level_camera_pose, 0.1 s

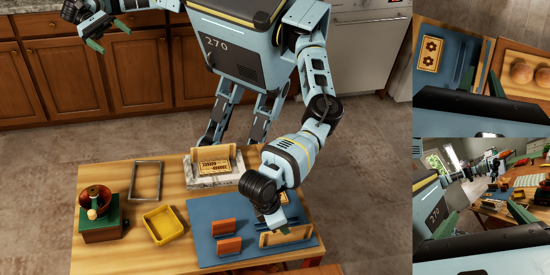R -306 731 1184, 77 20 -60, -63 13 -77, 110. L 210 966 620, 43 90 8, 20 -1 -98, 32. Base. Camera 1081, 0 71 70, 100 0 0
R424683546577520440437513423110 L553741405543590508520499402032 B500500500

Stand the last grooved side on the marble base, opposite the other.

L553743405
